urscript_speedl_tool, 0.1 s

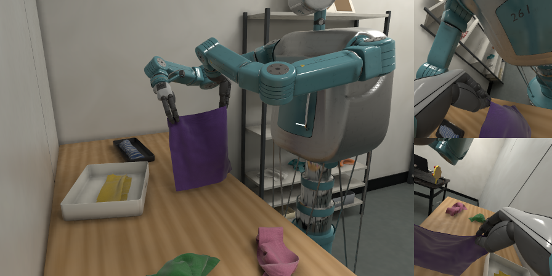R -113 248 1070, 31 94 -15, 1 -16 -99, 0, tips 16 41 123, 22 56 125, 4 56 125. L 58 220 1147, 0 100 1, -36 1 -93, 0, tips 13 -43 124, 21 -48 125, 3 -44 124. Base. Camera 532, -1 29 96, 100 2 0

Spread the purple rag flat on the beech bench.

speedl(in_tool([-0.007, -0.025, -0.051, 0.05, -0.28, -0.07]), a=5) # right
rq_move(255) # right
set_thumb([0.000, 0.000, 0.000]) # right
set_index([0.000, 0.000, 0.000]) # right
set_middle([0.000, 0.000, 0.000]) # right
speedl(in_tool([-0.006, -0.014, 0.028, -0.03, 0.03, 0.28]), a=5) # left
rq_move(255) # left
set_thumb([0.000, 0.000, 0.000]) # left
set_index([0.000, 0.000, 0.000]) # left
set_middle([0.000, 0.000, 0.000]) # left
set_base([0.000, 0.000, 0.00])
